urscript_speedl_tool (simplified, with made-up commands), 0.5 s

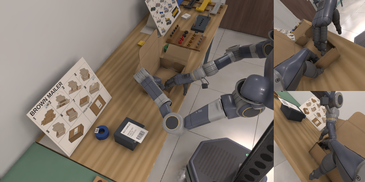R 202 1009 912, -28 96 0, -96 -28 4, 96, tips 15 -12 123, 22 122 116, 4 106 125, -12 107 122, -28 104 102. L 89 1023 926, -1 100 0, -58 0 -81, 6, tips 14 -34 125, 20 -55 126, 4 -54 125, -12 -52 120, -28 -56 109. Base. Camera 1063, -1 74 67, 100 2 0

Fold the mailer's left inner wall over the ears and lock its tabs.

right: speedl(in_tool([0.000, 0.001, 0.001, 0.00, 0.00, 0.00]), a=5)
right: rq_move(3)
right: set_thumb([0.000, 0.000, 0.000])
right: set_index([-0.001, -0.034, 0.006])
right: set_middle([0.000, 0.000, 0.000])
right: set_ring([0.000, 0.000, 0.000])
right: set_little([0.000, 0.000, 0.000])
left: speedl(in_tool([0.000, -0.002, 0.000, 0.00, 0.00, 0.00]), a=5)
left: rq_move(255)
left: set_thumb([0.000, 0.000, 0.000])
left: set_index([0.000, 0.000, 0.000])
left: set_middle([0.000, 0.000, 0.000])
left: set_ring([0.000, 0.000, 0.000])
left: set_little([0.000, 0.000, 0.000])
set_base([0.000, 0.000, 0.000])
